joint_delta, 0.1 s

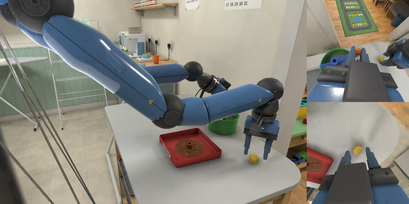R joints 22 38 63 0 -101 -48, 606 -433 41, 0 0 -100, 43 -90 0, 48. L joints -40 48 48 0 -42 0, 688 -293 151, 62 -52 -59, -65 -76 -1, 19. Torso joints 681. Base. Camera -9 -698 476, 54 75 -39, 81 -59 -2

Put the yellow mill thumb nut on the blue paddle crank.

R500495477499529500500 L499499488499514501481 B500500500
